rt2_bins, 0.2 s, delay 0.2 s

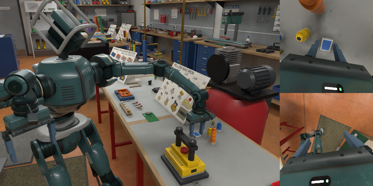R 358 -333 232, 0 0 -100, 0 -100 0, 110. L 545 389 19, -2 0 -100, -50 -87 0, 48. Base. Camera 967 -554 622, -61 71 -36, 76 65 -1

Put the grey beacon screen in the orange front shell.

0 128 128 128 128 128 128 0 128 128 128 129 127 128 255 128 128 128
